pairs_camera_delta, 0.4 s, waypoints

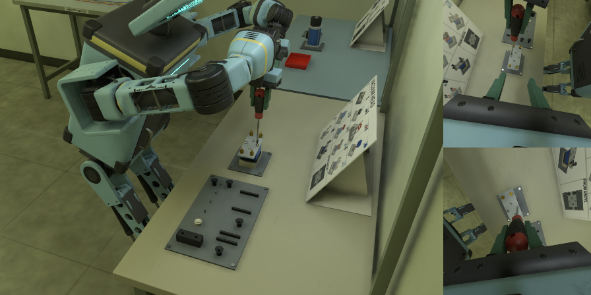R 119 -138 1284, -1 81 59, 89 28 -37, 33. L 152 -255 1406, -24 97 -8, -94 -21 28, 46. Base. Camera 856, 1 -82 -57

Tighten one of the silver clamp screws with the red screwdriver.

R: position x=+1 y=+2 z=-1 rotation rx=+0.7 ry=-43.8 rz=-32.2 grip=-32 | L: position x=+0 y=+0 z=+0 rotation rx=+0.4 ry=-0.3 rz=+0.0 | base forward=+0 left=+0 turn_left=+0.0
